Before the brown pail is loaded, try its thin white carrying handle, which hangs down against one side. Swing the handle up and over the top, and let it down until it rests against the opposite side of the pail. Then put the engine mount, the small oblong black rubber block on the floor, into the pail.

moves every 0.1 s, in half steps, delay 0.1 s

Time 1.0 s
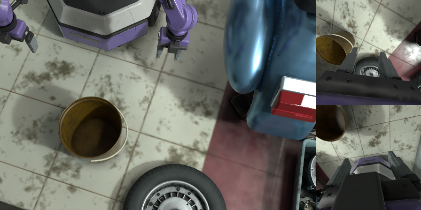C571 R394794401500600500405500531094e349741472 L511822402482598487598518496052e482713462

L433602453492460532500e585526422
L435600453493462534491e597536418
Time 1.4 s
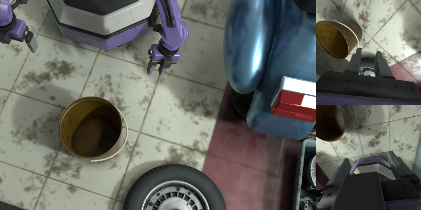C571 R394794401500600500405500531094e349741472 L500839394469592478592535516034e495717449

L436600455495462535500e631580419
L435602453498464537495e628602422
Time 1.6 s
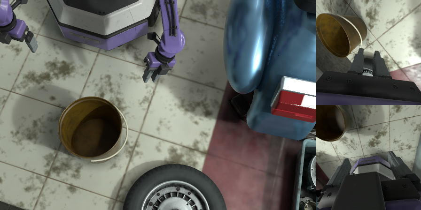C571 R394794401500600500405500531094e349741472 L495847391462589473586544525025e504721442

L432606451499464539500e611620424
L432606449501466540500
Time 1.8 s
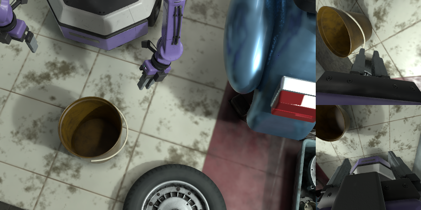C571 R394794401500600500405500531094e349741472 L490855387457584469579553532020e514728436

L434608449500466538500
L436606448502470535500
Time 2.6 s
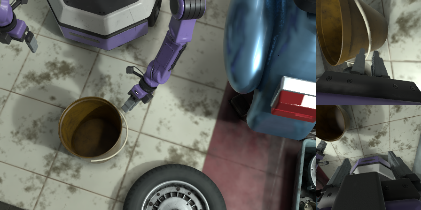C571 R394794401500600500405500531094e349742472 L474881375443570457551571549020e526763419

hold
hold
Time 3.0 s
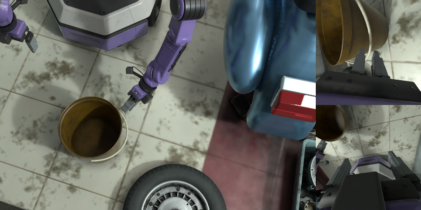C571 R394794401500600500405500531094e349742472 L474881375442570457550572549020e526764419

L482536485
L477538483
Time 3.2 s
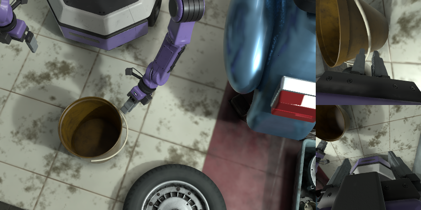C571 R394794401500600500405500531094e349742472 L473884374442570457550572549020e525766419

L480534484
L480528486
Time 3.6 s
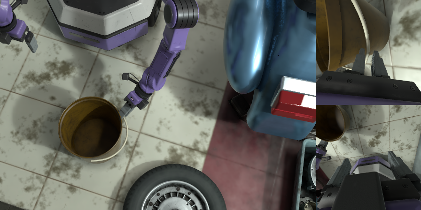C571 R394794401500600500405500531094e349742472 L469889371442569457550572549020e521772416

hold
hold
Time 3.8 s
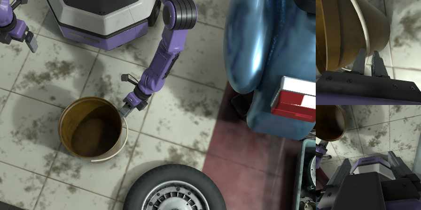C571 R394794401500600500405500531094e349742472 L469890371442570457550572549020e520773416

hold
L500500500500500500497
L500500500500500500496
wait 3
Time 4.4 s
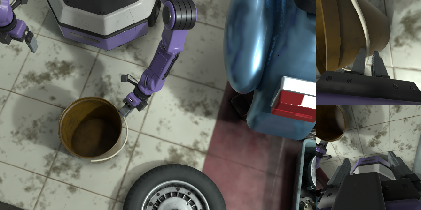C571 R394794401500600500405500531094e349742472 L469890370442570457550572549020e520773416

hold
L500500500500500500497
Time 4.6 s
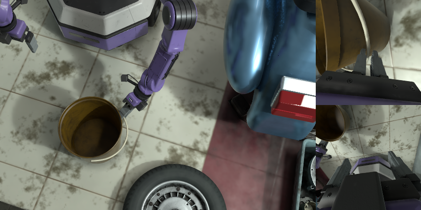C571 R394794401500600500405500531094e349742472 L469890370442570457550572549016e520773416

hold
L501500502500500500497
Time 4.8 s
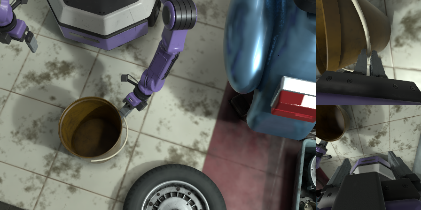C571 R394794401500600500405500531094e349742472 L469890370442569457550572549013e520773416

hold
L501502502500500500497
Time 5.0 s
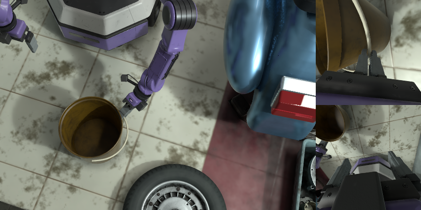C571 R394794401500600500405500531094e349742472 L468890370442569457549572549011e520773416

hold
L501500502
L507486502499502496500
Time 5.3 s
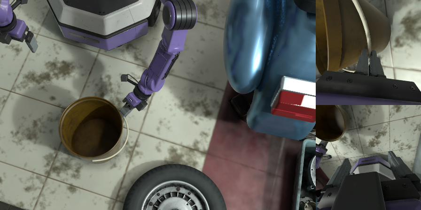C571 R394794401500600500405500531094e349742472 L468890370442569457549572549009e520773416

L511472501496506495500
L515454499494510494500
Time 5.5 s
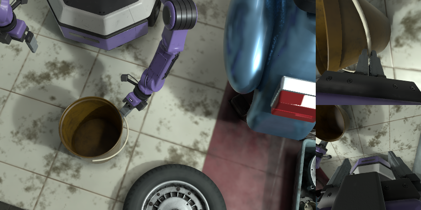C571 R394795401500600500405500531094e349742472 L469889371442569457549572549009e520773416

L513442500491512493500
L508424499487516486500
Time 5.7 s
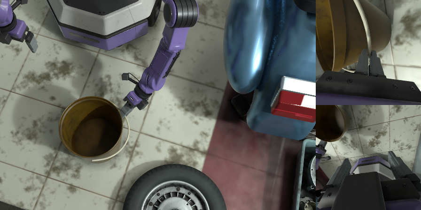C571 R394794401500600500405500531094e349742472 L470886371443570457552571547009e521769417

L500406500485520480500
L487394500484524472500
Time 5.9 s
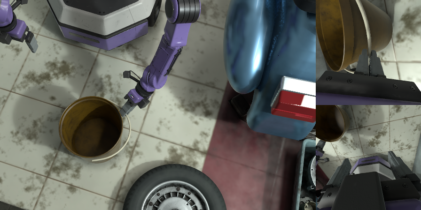C571 R394795401500600500405500531094e349742472 L471881371443570457555571543009e522764418

L474390498484528465500
L459396497483530463500
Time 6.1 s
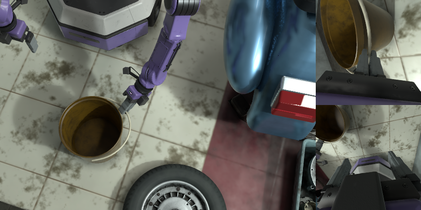C571 R394794401500600500405500531094e349742472 L471873371446572457562569537009e520756420

L448406497484532461496
L436418499487532462500
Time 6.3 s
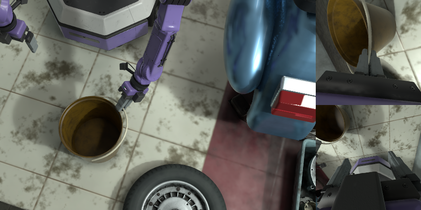C571 R394794401500600500405500531094e349742472 L468864371450576458572563529008e514746423

L427428498487532462500
L419440498489534462500
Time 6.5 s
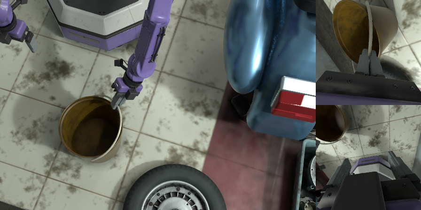C571 R394794401500600500405500531094e349742472 L464857370455579459580556520007e507739426

L413452498491534461500
L406464498491534463500
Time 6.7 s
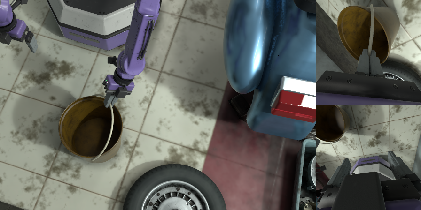C571 R394794401500600500405500531094e349742472 L457852370459582460587548510007e501734429

R500500500 L404474497493534462500
L399488497494534464500e468532475
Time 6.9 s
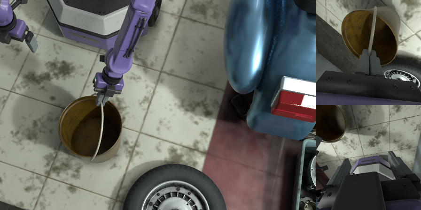C571 R394794401500600500405500531094e349742472 L450848370465586462593538501007e503734429

L396502498496534463500e438536475
L394518499498534465500e413544475
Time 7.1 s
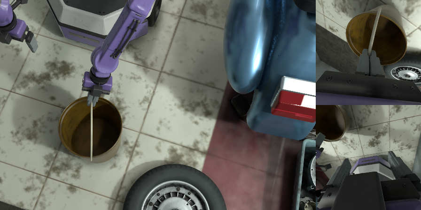C571 R394794401500600500405500531094e349742472 L443846369471589464596528491007e502737427

L394534499500534464500e403556476
L396552500501534466500e395570479
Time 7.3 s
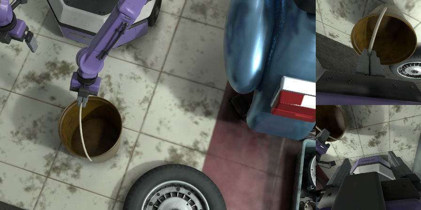C571 R394794401500600500405500531094e349741472 L434847369477591465597517482007e496740425

R500500500 L400568499502534468508e396586481
L411584499503530472500e398598487
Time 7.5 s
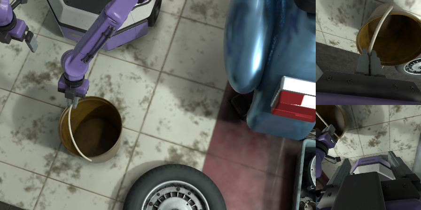C571 R394794401500600500405500531094e349741472 L426850368484593468596507473008e487745422

L422594500504526475500e404606493
L441592501504520480508
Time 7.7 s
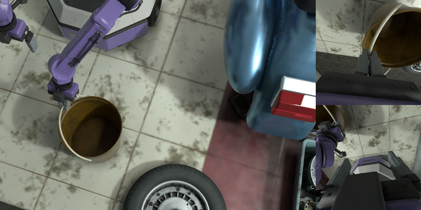C571 R394794401500600500405500531094e349741472 L418856368490595470593499464009e479752421

L458586502503516484500
L475572502501512491500
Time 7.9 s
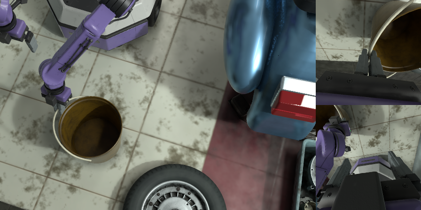C571 R394794401500600500405500531094e349741472 L413864368494596472591493458010e472761421

L485558501501508496510
L492540501499504498507
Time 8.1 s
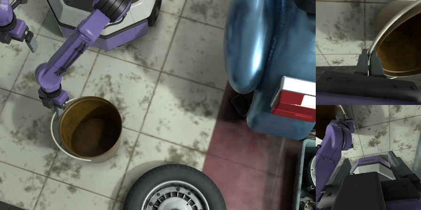C571 R394794401500600500405500531094e349741472 L410870368497596473589490455010e468767421

R500500500 L494524500
hold
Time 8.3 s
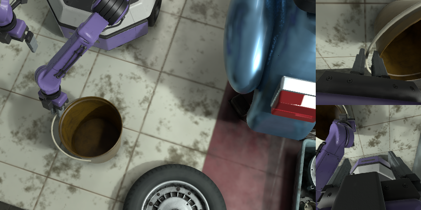C571 R394794401500600500405500531094e349741472 L410874368497596473588489453020e467771421

hold
hold
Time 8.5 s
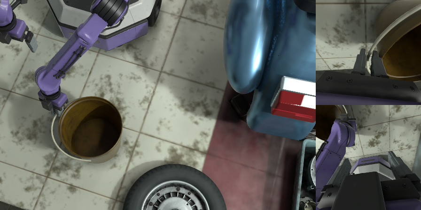C571 R394794401500600500405500531094e349741472 L409875368497596473588489453017e466772421

L500502500
hold
hold
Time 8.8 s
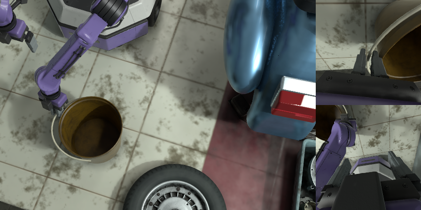C571 R394794401500600500405500531094e349741472 L409875368497596473588489453017e466772421

hold
hold
L499482504
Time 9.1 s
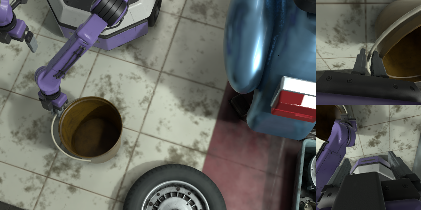C571 R394794401500600500405500531094e349741472 L409875368497596473588489453017e466772421

L501464508
L502436512
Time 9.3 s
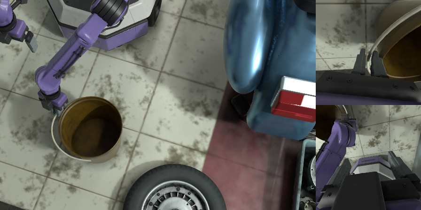C571 R394794401500600500405500531094e349741472 L409874368497596473588489453017e466772421

L509418514500502500505
L539414516498508494500e537408508
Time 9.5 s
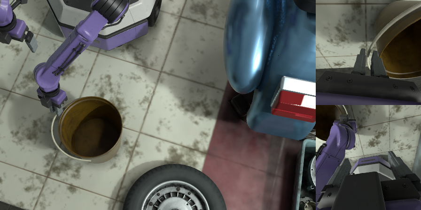C571 R394794401500600500405500531094e349741472 L409869369497596472588489453017e467768421

L578420518496518489509e550398510
L613434522496526482500
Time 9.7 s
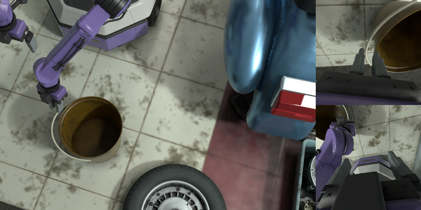C571 R394794401500600500405500531094e349741472 L412862371498596472586488451029e470761421

L634450526494532477507
L641470529493538473500
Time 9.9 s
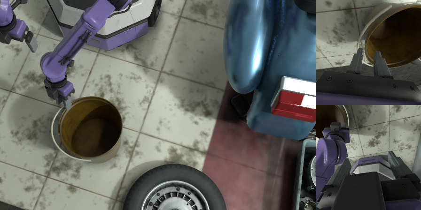C571 R394794401500600500405500531094e349741472 L421857372500595470582483445036e474752423

L645488533494540470507e551428525
L643506533493540468500e534444526
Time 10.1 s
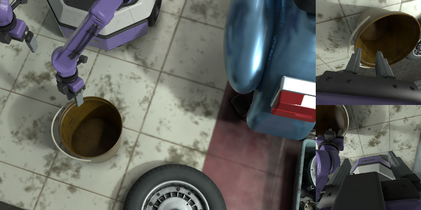C571 R394794401500600500405500531094e349741472 L432854375504595468574476437043e480745424

L639518535495540468506e519456525
L633528535495540468500e505468521
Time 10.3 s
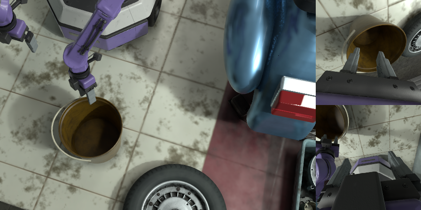C571 R394794401500600500405500531094e349741472 L443855378508594465564469430049e484740426

L626534535497540467507e492476520
L622536534497540467500e481484517
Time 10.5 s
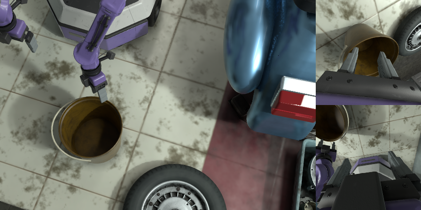C571 R394794401500600500405500531094e349741472 L454857381512592463553463424056e485737428

L619536533499540466506
L619534531499540466500
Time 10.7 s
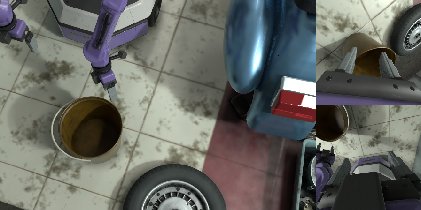C571 R394794401500600500405500531094e349741472 L464860383516591461540458419062e484735430

L617532532500538464506
L615534534500538464500
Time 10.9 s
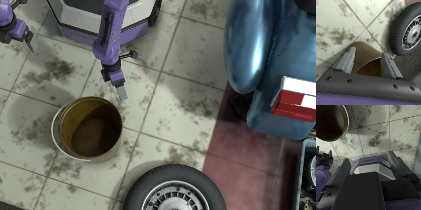C571 R394794401500600500405500531094e349741472 L473863386519589459527455415068e482735430

L613532533502536463506
L615532532503536465500
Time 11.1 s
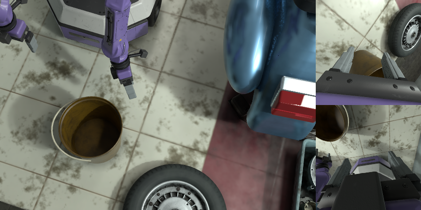C571 R394794401500600500405500531094e349741472 L482866389524587457513453413074e480736430

L612532531503536465506e504536473
L615532532504536463500e505542471
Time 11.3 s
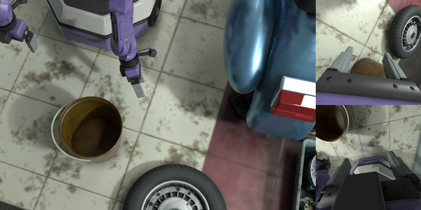C571 R394794401500600500405500531094e349741472 L492868391528585455500453412080e479738429

L613534533504536463506
L615536532506534462500
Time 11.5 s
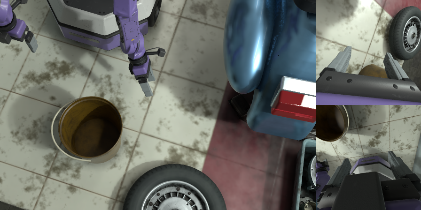C571 R394794401500600500405500531094e349741472 L501871394532582453486455412086e480741427

L616536530506534462507
L616540530508534461500
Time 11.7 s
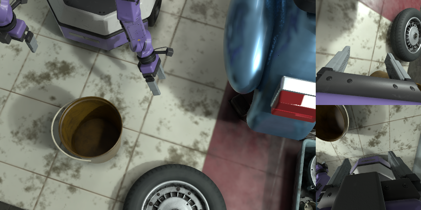C571 R394794401500600500405500531094e349741472 L510874397535580451473459413093e480745424

L617546527508532461500e490596465
L618558523510532461500e494612464
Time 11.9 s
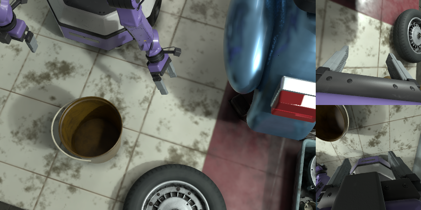C571 R394794401500600500405500531094e349741472 L519877399539577449460464415093e479751421

L616568517510530461500
L615578507512530460500
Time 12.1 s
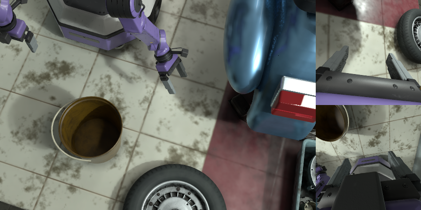C571 R394794401500600500405500531094e349741472 L529882401542574448450471418093e478760418

L616582500512530460500
L621580496512528462500e521644495
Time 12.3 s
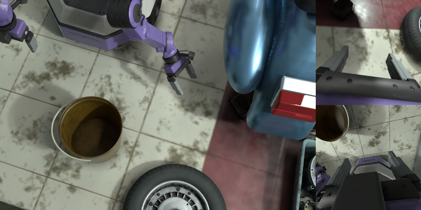C571 R394794401500600500405500531094e349741472 L538888402546571447440480422093e478771416

L628572498511524464500e539636501
L635564500509518471500e560616503
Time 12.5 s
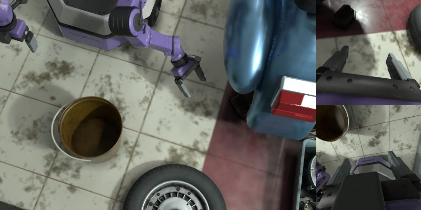C571 R394794401500600500405500531094e349741472 L548895402549568445433490427093e479783415

L638556501506512481500e576602506
L636550502502506489500e587584508
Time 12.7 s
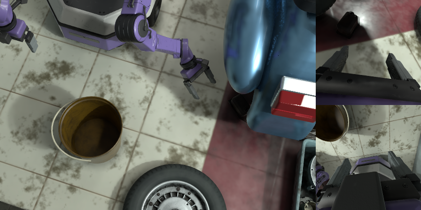C571 R394794401500600500405500531094e349741472 L558900402551565444428497430093e483793416

L630546504e593572512
L609538503e583554514
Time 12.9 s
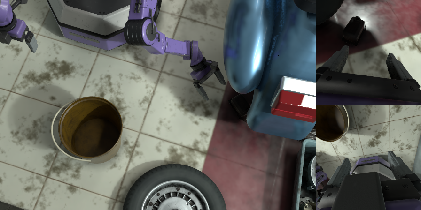C571 R394794401500600500405500531094e349741472 L569904402552565444427500432093e490801416

L584528503
L549516502500500500500
